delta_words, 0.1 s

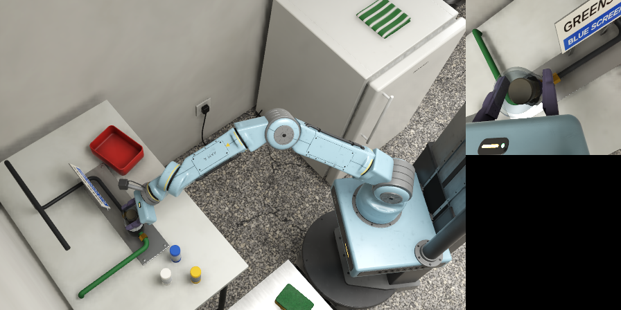R -240 1474 629, -75 63 -21, -28 -1 96, 54. Base. Camera 1583, 4 87 49, 100 -5 0

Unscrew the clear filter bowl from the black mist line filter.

R left 3 up 4 near 4 tipnear 1 ccw 11 close 9 B500500500
